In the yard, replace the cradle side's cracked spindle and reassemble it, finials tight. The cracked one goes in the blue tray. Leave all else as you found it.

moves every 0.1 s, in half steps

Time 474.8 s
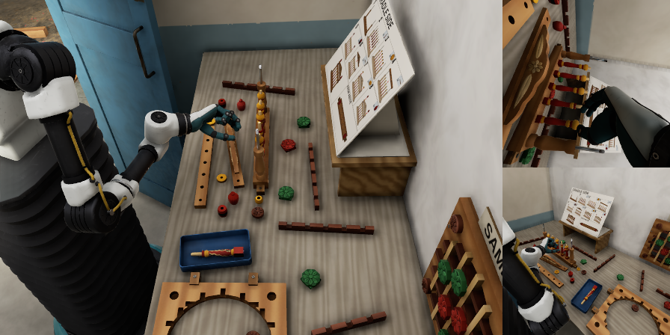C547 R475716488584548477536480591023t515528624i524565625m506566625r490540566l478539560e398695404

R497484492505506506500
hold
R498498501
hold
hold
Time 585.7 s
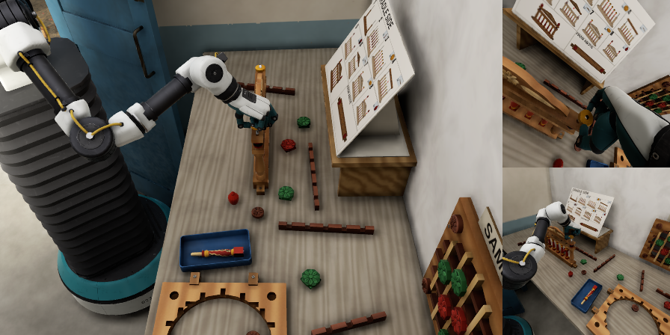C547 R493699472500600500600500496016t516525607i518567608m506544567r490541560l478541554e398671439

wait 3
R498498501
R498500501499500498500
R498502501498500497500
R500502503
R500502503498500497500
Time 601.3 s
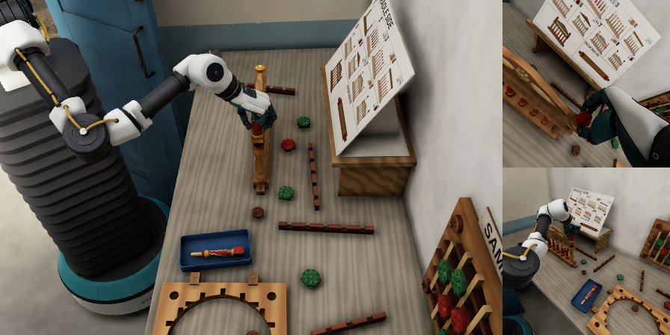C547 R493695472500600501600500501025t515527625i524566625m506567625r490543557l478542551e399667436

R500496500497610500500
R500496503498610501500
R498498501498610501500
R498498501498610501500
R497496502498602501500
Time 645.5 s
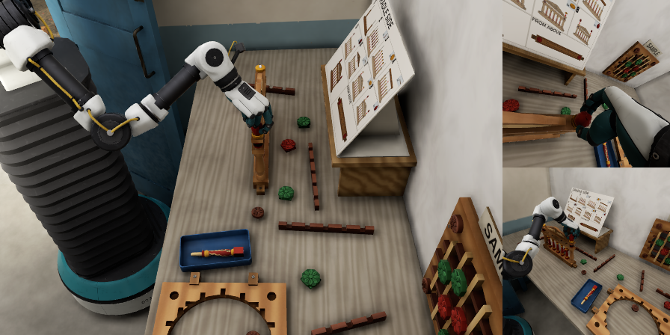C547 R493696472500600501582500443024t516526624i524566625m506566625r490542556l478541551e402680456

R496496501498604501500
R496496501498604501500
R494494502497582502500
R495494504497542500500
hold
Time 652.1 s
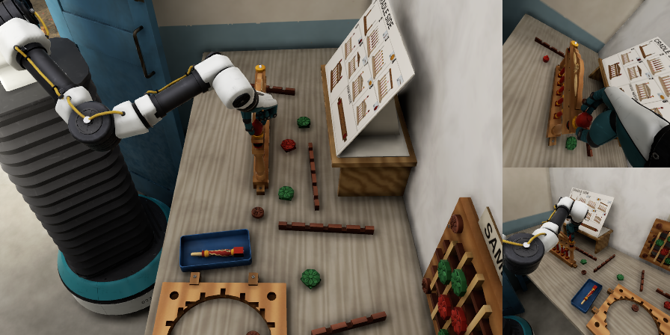C547 R493696473500600500550500586033t515522624i524571625m506571625r490540565l478540557e405657434

hold
Rl501499502
hold
Rt500504500i500495500m500495500
hold
Rt500504500i500495500m500495500
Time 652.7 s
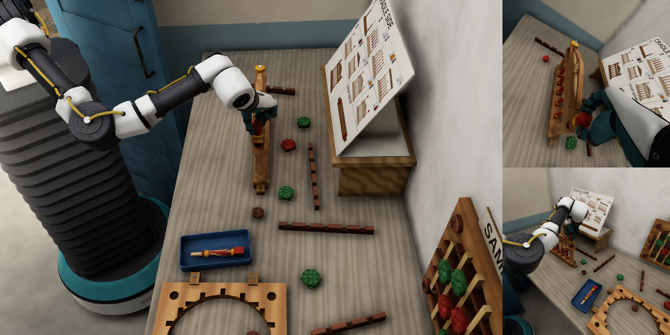C547 R493696472500600500550500586028t515524624i524567625m506567626r490540566l479539560e405657434

Rt500499500i500495500m500499500
Ri500495500
Rt500507499i499497499m500496499
Rt502523494i498490497m499488496r500501498l500500498
Rt503532489i498486494m499484493r500500497
R496496501500502500500t503530489l501500497
R497496502500510500500t503530489i498484494m500484493r500500497
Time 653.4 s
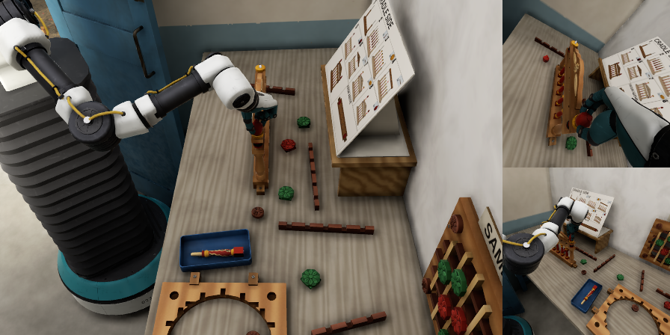C547 R493697472500600500551500586023t515527624i524564625m506565625r490540563l479539558e405657434

R497496502500522500500i497485495r500500497l501501497
R498496501500530500500
R498496501500536500500r500500497l500500498
R498496501500538500500l500500498
R497496502500538500500r500500497l500500498
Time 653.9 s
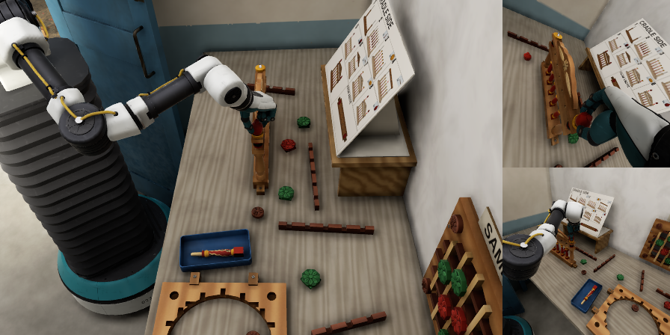C547 R493696473500600500571500570023t515527624i524564625m507566625r491540559l479540554e401654429

R497496502500538500500
R497496502500538500500r499501498l500501498
R497496502499540498500t504532488i498484495m499483493
R497496502499540498500
R497496502500538500500t505534486i498483494m498482492r500502499l500501499
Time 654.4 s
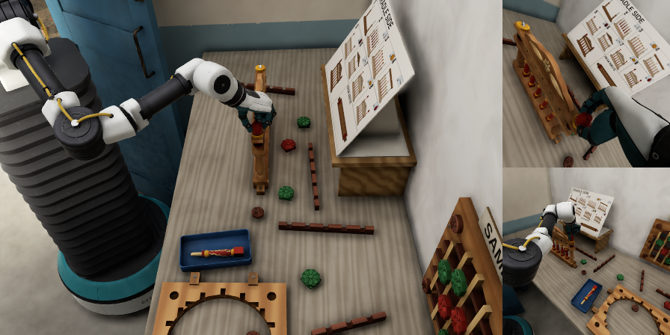C547 R493696473500600500591500541023t514527624i524564625m507566625r490541557l479541552e398656428

R498496501500538500500t506537484i497481493m498480491
R498496501500538500500t506539482i496480492m498479490
R498496501500538500500t506540481i496479492m499478490
R497496500500538500500
R497496500500538500500i497479491m501479490
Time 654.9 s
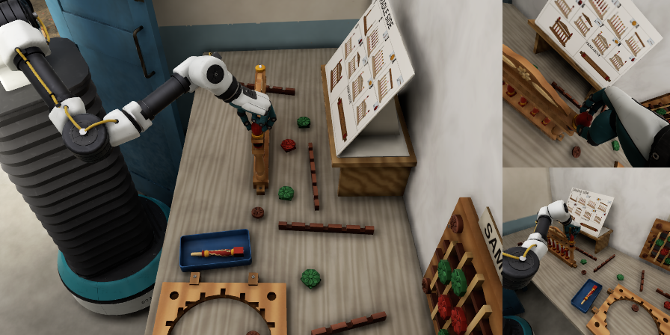C547 R493696473500600500599500512022t515527624i524564625m503564625r490543556l478542551e398665434

R497496500498538501500t503537483i496481492m503481491
R498496501498538501500t501529489i496485494m504485493r500501499
R498496501498538501500t500528490i496485495
R497496500500538500500t500529489m501485493
R497496500500538500500t500529489
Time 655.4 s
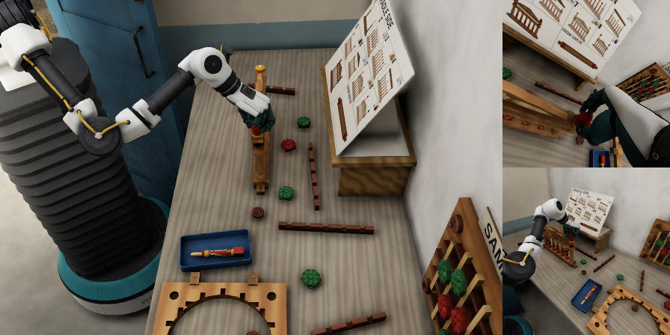C547 R493696473500600500597500474022t517527624i525564625m505565625r490543555l478542551e400676447

R497496500500538500500
R497496500498538501500
R497496500498538501500
R497496500500538500500
R497496500500538500500t499529489
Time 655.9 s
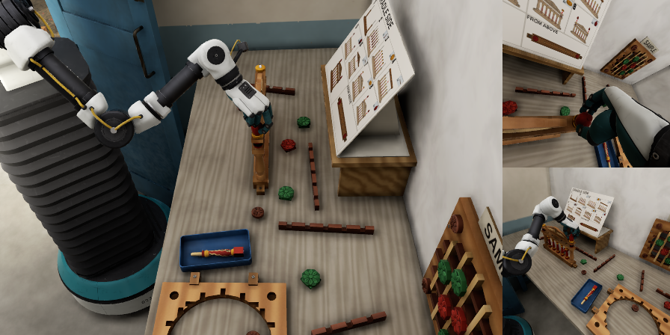C547 R494696473500600500582500443022t516527624i524564625m504565625r490543555l478542551e403681461

R496496498500538500500
R496496498498538501500
R496496498498538501500t501533486i497483493m501483492
R494496499500540500500t502537484i497482493m501481491
R493496498500540500500t505540481i496480492m501478490
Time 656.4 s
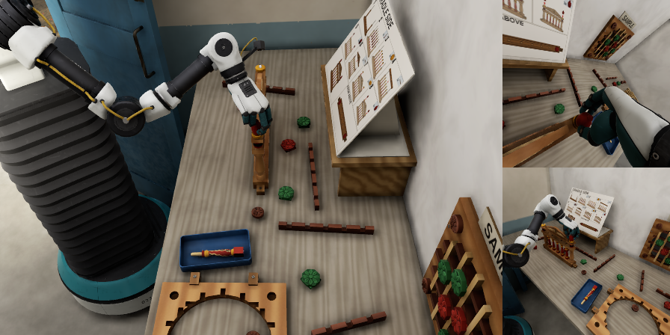C547 R494696473500600500559500419022t512527624i525562625m505566625r490543555l478542551e408682473

R495496497500538500500
R495496497500538500500
R494496499500536500500t508540481i496481492m497478490
R494496499498524501500
Rt511541481
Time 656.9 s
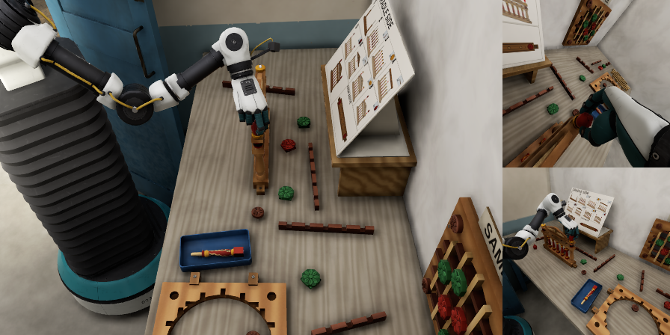C547 R494696473500600500533499405022t509527624i524562625m507566626r490543555l478542551e412679481

hold
R490496497501502502500t513541481m499477489
hold
hold
R496496501500500500500
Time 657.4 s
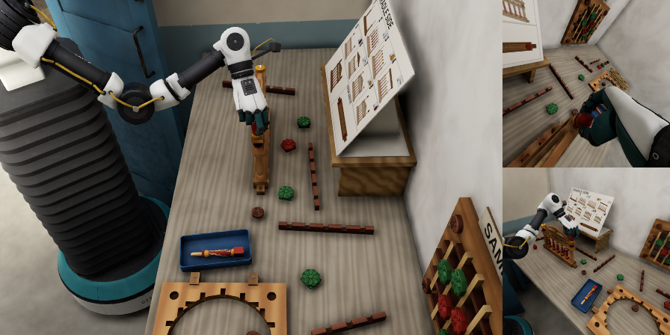C547 R494696472500600500531500405022t510527624i524562625m508566626r490543555l478542551e412679481

Rt513541480
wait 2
R496496501500500500500
hold
Rt514541480
hold
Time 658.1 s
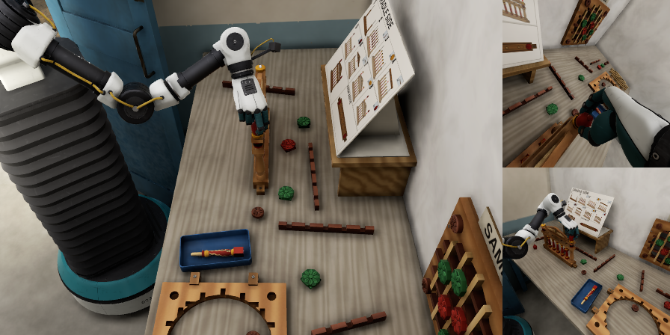C547 R494696473500600499532499405022t512527624i524562625m508566626r490543555l478542551e412679482

hold
hold
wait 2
R494496499500498500500t510534486i497485494m498480491
R493496498503496500500t504514496i499494498m499492497
R493496498503484500500t500499500i500501500m500501500
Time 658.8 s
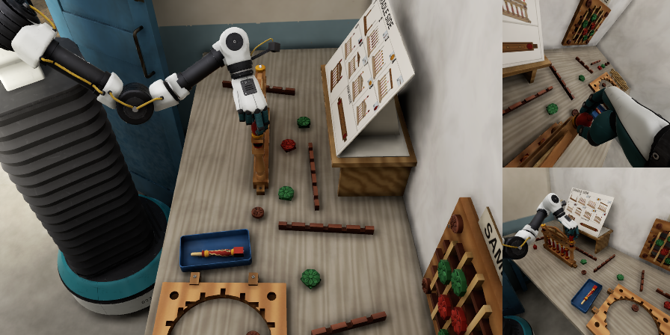C547 R494696472500600500533500406022t514527624i524563625m508566626r490543555l478542551e412679481

R494496499500470500500t499497500i500503500m500503500
R494496499500442500500t499496500i500504500m500505500
R496498501500414500500t499495500i499507500m500506500r500499502l500499501
R496496501500400500500t500497500i499507500m499503500r500498506l501498505
R497496502502398499500t501499500i499504500m499500499r500498504l500498504
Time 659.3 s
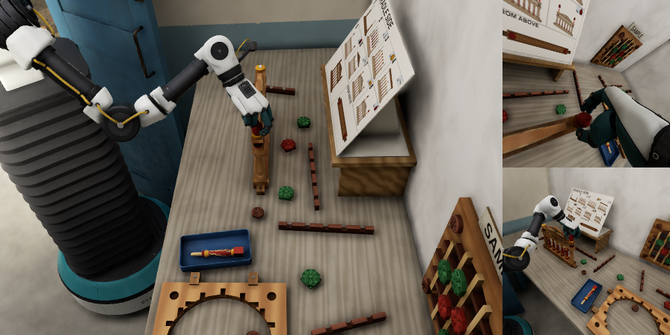C547 R493696472500600499578500437035t514521624i524570625m507573626r490542558l478541552e404682464

R498496504502396499500t501501500r500498506
R497496505503396500500i500499500m500499500r500499505l501498503
R495494507501396502500
R495494509503398500500t500501500l501499503
R496494508503406500500r500500502
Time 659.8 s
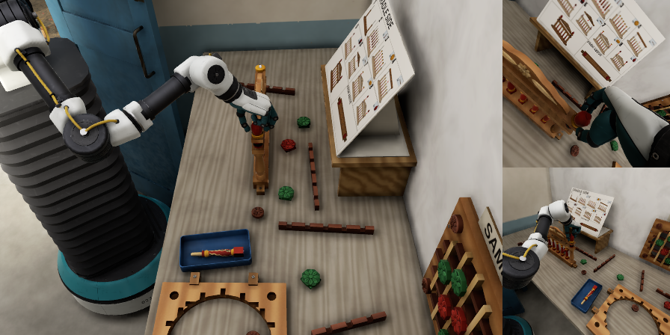C547 R493697472499600499597501523034t515522624i523571625m507572625r490540565l479538557e398662431

R497494505503416500500
R498496504503420500500l500501501
R498496504502420499500
R498496504502422499500
R498496504503446500500l500500501
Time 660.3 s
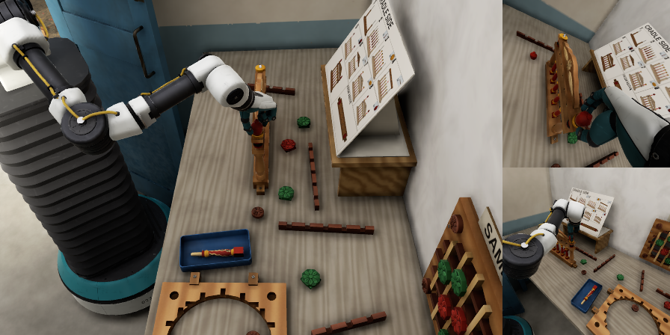C547 R493697472500600499559501581034t515523624i523571625m507572626r490540566l479539559e404656432

R499496506503476500500
hold
hold
R496494501
Rt500504500i500496500m500494500
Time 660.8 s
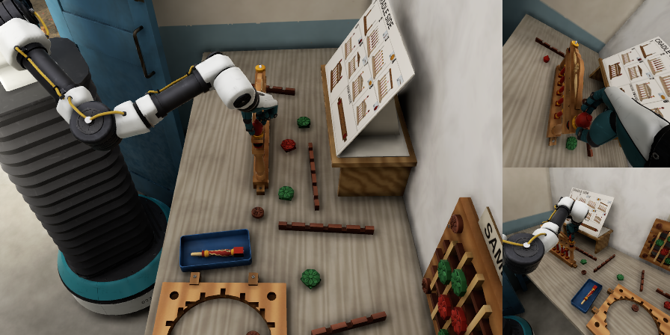C547 R493696473500600500550500587034t515523624i523571625m507572626r490540566l479539560e406657434

hold
Rt500504500i500496500m500494500
Rt500499500i500496500m500499499
Ri500496500
Ri500496500
Rt500506499i500499499m499496499
Rt502523494i499491497m499489496r500500498l500501498
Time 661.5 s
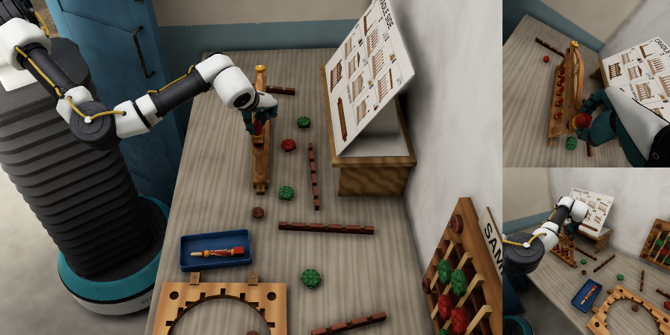C547 R493696473500600500550500587027t515524624i524565625m507567625r490540566l479539560e405657434

Rt504536486i498484494m499482493r500500497l501500497
Rt503533488m499484494
R497496502500504500500t503531489r500500497l501500497
R497496502500514500500r500500497
R498498501499524498500t504533487i497485495m500483493l500500498
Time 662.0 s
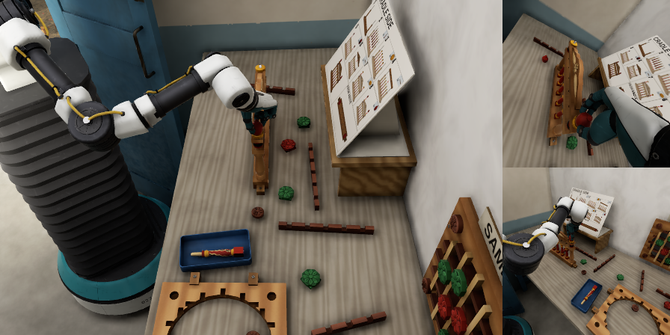C547 R493696473499600500553500585022t514527624i524563625m505566625r491540562l479539556e405656433

R500498500499532498500t506537484i497483494m500481491r500500497l500500498
R500498500500536500500t508541481i496482493m500478490l500500498
R500498500500538500500t510542479i496481492m499477489r500500497l500501498
R500498500500534500500l500501498
R500498500500524500500t513542479r499501498
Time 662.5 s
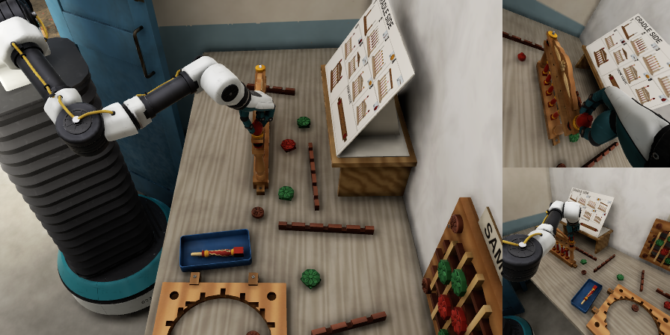C547 R493696473500600500575500566021t509528624i525562624m507567625r491540558l479540553e400654428

R502496499500516500500
R502496499499514498500
R502496499499514498500t515542479m498476488r500501499l500501499
R502496499500514500500
R502496499500514500500t516542478r500501499
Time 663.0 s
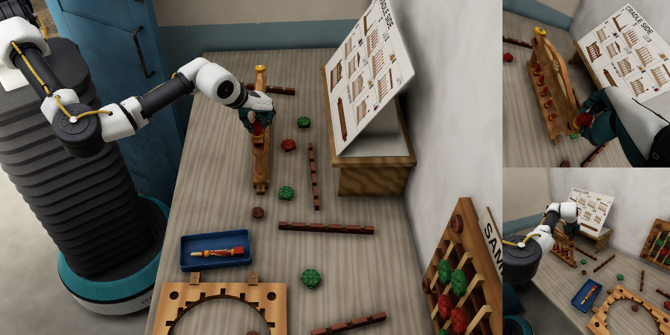C547 R493696473500600501583500556020t509528623i525562624m501564624r490541557l478541551e399653427

R501496502497514500500
R501496502497514500500i495480491m506480490r500502499l500501500
R501496502500514500500
R500498503500498500500
Rt513541479i495476490
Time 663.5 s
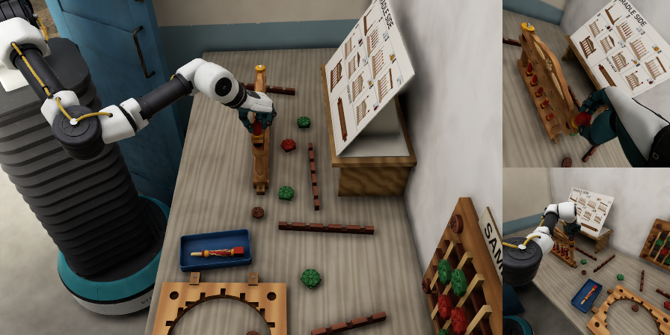C547 R493696472500600500587500550021t513528624i525565625m505564625r490543556l478542551e399654427

hold
hold
hold
R497496502500500500500
hold
Rt511541479i492475489
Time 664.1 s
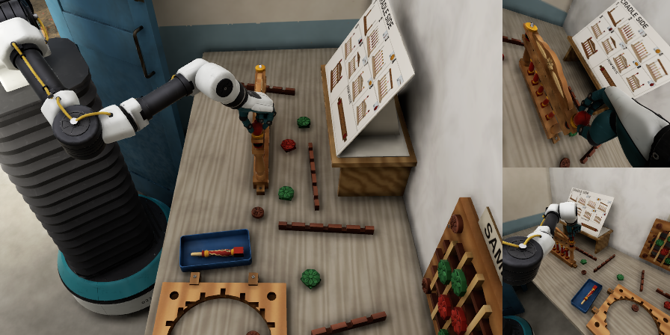C547 R493696472501600499586500552021t515528624i528564625m507564625r490543556l478542551e399653427

hold
R498496501500500500500
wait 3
Ri491474488m498480490
Rt507525491i494484494m499488495
Rt501502500i499499500m500499500
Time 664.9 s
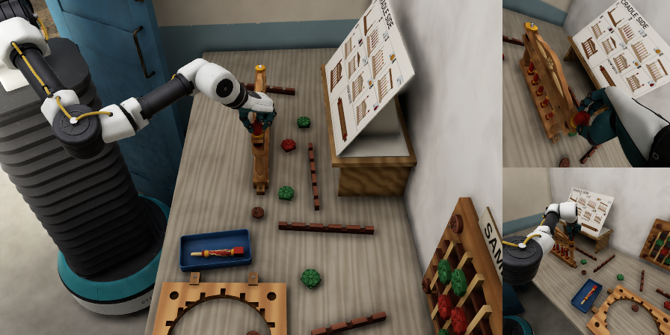C547 R494696471501600499586500552020t516528624i530563625m506564624r490543556l478542551e399653427

Rt500498500i499502500m501503500
Rt500496500i500504500m501505500
Rt500491499i500509500m501510500r500499502l500499501
Rt500489500i499513500m500513500r500498504l500498503
Rt500493500i497508500m500508500r500497505l501498506
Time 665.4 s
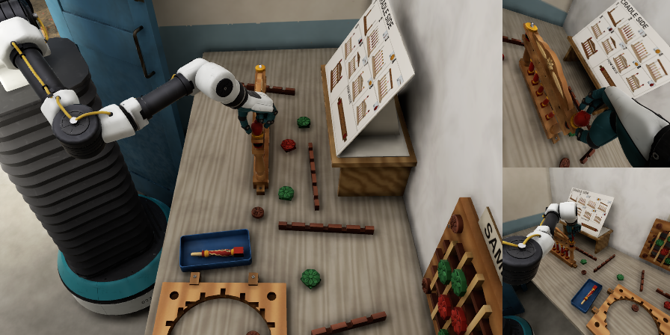C547 R494696472501600499586500552039t515519624i529573625m507574625r490542558l478541552e399653427

Rt500498500i496503500m499502500r500499506l500499503
R495490504t500501500i496499500
R493474508501502502500r500500504l500500502
R495458509
R495448509500500500500
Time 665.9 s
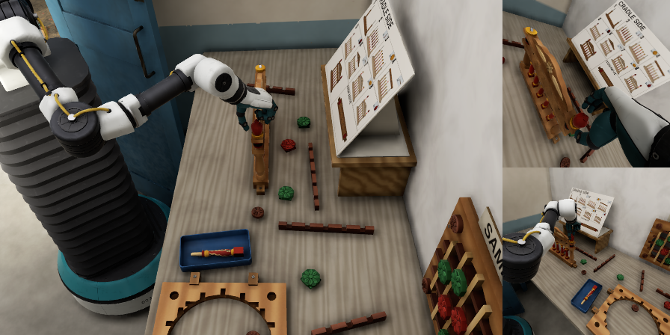C547 R493692472500600500586500551044t515517624i524576625m506576625r490540565l478540557e400650425

R494450515r500500501l500500502
R488464527r500500501
R481480548
R473492572l501499501
R468498592500498500500
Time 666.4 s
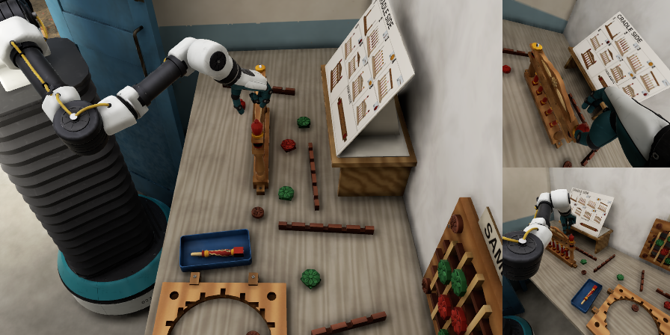C547 R489685482500600500586500551044t515517624i524576625m506576625r490540566l478540559e401653428

R463502602500496500500
R461506606500494500500
R461512606500492500500
R463518605498488501500
R463526605498484501500
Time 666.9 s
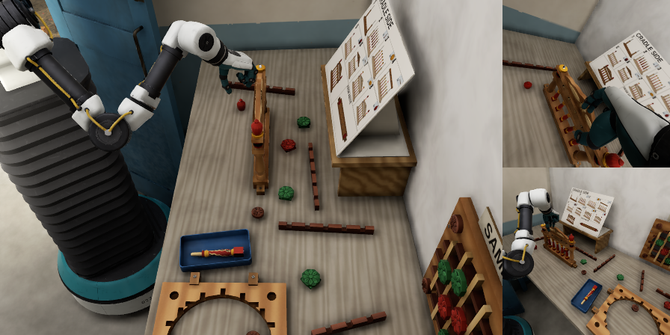C547 R480688508500600500583500556044t515517624i524576625m506576625r490540566l479539559e402681457

R465532604500482500500
R466542603500478500500
R470550597500472500500
R473560592500468500500
R478568586500466500500
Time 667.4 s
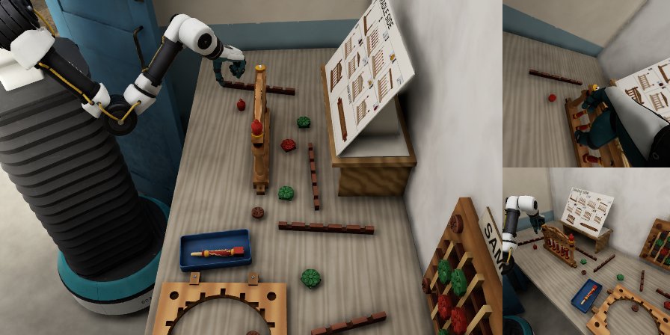C547 R472700534500600500568500573044t515517624i524576625m506576625r490540566l479539559e395693488

R483572582500466500500
R490576581500466500500
R499578580502470499500
R511578575502476499500
R520578568502482499500
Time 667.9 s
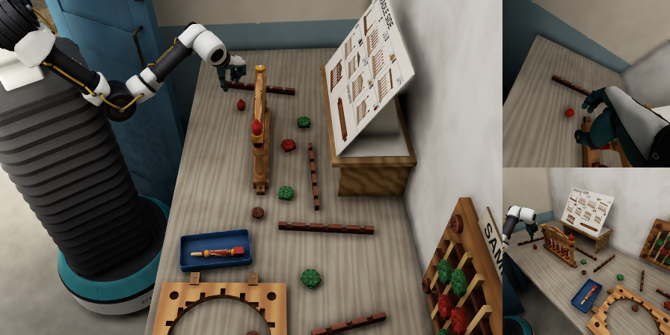C547 R470718552499600500547500588044t515517624i524576625m506576625r490540566l479539559e391693505

R528574559502488499500
R532562544500494497500
R525548529500498497500
R511536511
R503522500
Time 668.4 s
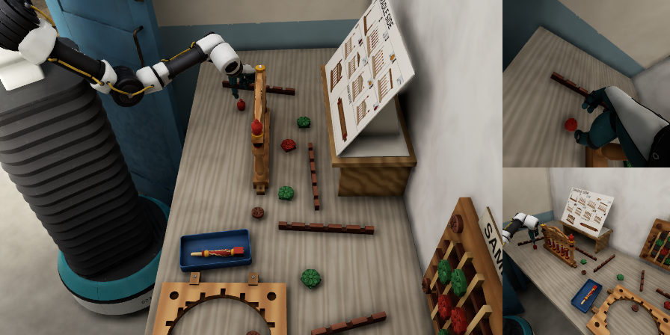C547 R477736565500600500540500592044t515517624i524576625m506576625r490540566l479539559e396687513

R499508498
R499500498
R497496500500500500500
hold
R498496501
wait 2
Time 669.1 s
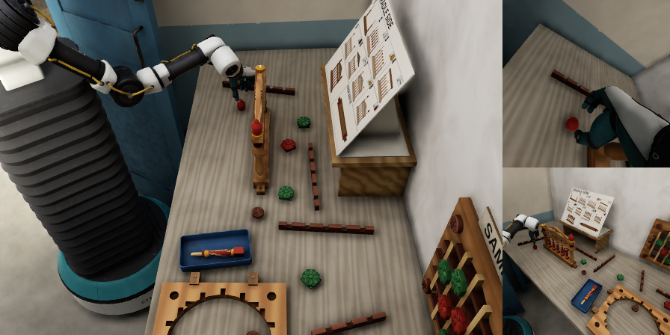C547 R477738564500600500540500592044t515517624i524576625m506576625r490540566l479539559e396687512

R497512500
R494528499
R494542499
R496546501
R496540501
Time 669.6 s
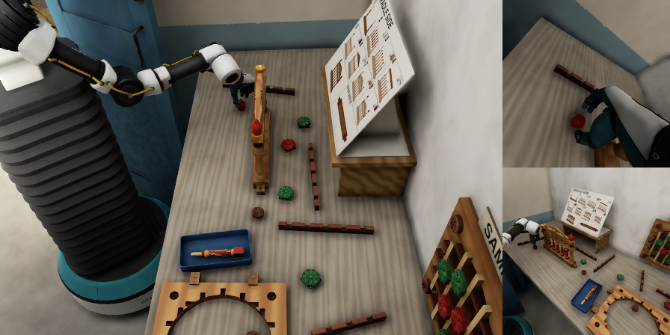C547 R477746564500600500540500592044t515517624i524576625m506576625r490540566l479539559e397687513

R497528500
R497514500
hold
hold
hold
Rt500511500i500489500m500489500
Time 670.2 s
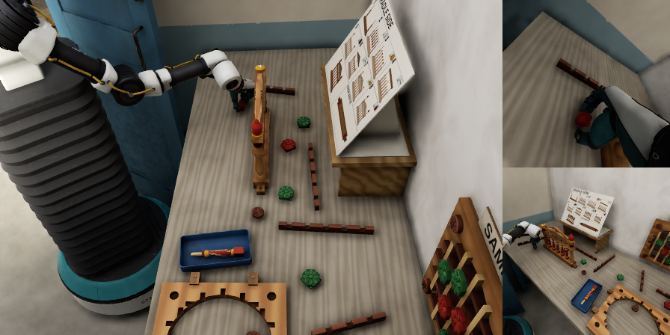C547 R477751564500600500540500592044t515517624i524576625m506576625r490540566l479539559e397687513

Rt500504500i500499500m500499500
Rt500503500i500497500m500497500
Rt500503500i500496500m500496500
Rt500503500i500496500m500496500
Ri500496500m500495500
